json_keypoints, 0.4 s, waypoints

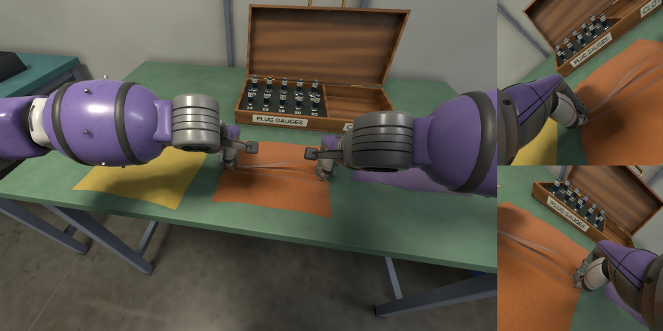R 511 -115 16, 2 0 -100, 100 -1 2, 0, tips 15 37 125, 21 49 125, 4 50 126, -13 47 121. L 512 105 17, 2 -1 -100, -100 1 -2, 1, tips 15 -34 125, 21 -50 125, 4 -50 125, -13 -48 122. Base. Head 9 49. Camera 182 12 389, 65 10 -75, 15 -99 0
{"right": {"points": [509.3, -114.6, 136.0, 501.1, -114.6, 15.9, 521.1, -114.8, 16.2], "thumb": [15.1, 36.6, 125.4], "index": [21.3, 49.3, 125.3], "middle": [3.6, 49.5, 126.2], "ring": [-12.6, 47.4, 121.2]}, "left": {"points": [510.1, 105.3, 136.7, 501.6, 104.8, 16.5, 522.8, 104.6, 16.9], "thumb": [15.2, -33.6, 124.6], "index": [20.8, -49.8, 125.4], "middle": [3.8, -49.8, 125.1], "ring": [-12.7, -47.9, 121.9]}, "base": [0.0, 0.0, 0.000], "head": [0.151, 0.850]}

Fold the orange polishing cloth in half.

{"right": {"points": [509.7, -115.1, 132.3, 501.4, -115.3, 12.2, 521.4, -115.5, 12.4], "thumb": [19.0, 71.3, 108.8], "index": [19.0, 29.9, 115.2], "middle": [4.9, 39.2, 120.4], "ring": [-12.6, 47.2, 121.1]}, "left": {"points": [510.6, 105.7, 132.7, 502.3, 105.5, 12.6, 522.3, 105.3, 12.8], "thumb": [19.2, -67.6, 109.7], "index": [18.2, -28.7, 115.7], "middle": [4.8, -40.8, 120.1], "ring": [-12.6, -47.0, 121.7]}, "base": [0.0, -0.3, 0.000]}
